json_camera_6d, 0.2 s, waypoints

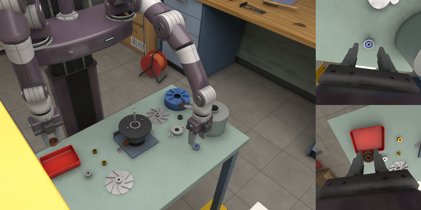R -372 126 977, -2 74 67, 81 -38 44, 29. L 157 136 1106, -2 75 66, 77 -41 49, 51. Base. Camera 886, 2 -75 -66
{"right": {"position": [-0.372, 0.126, 0.977], "rotation": [-0.583, -0.550, 0.598, 0.812, -0.379, 0.444], "gripper": 0.029}, "left": {"position": [0.157, 0.136, 1.106], "rotation": [-0.642, -0.517, 0.566, 0.766, -0.414, 0.491], "gripper": 0.051}, "base": [0.000, 0.000, 0.000]}

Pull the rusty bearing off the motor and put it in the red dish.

{"right": {"position": [-0.373, 0.149, 0.998], "rotation": [-0.632, -0.521, 0.574, 0.775, -0.412, 0.479], "gripper": 0.000}, "left": {"position": [0.157, 0.141, 1.111], "rotation": [-0.642, -0.512, 0.570, 0.766, -0.414, 0.492], "gripper": 0.051}, "base": [0.000, 0.000, 0.000]}
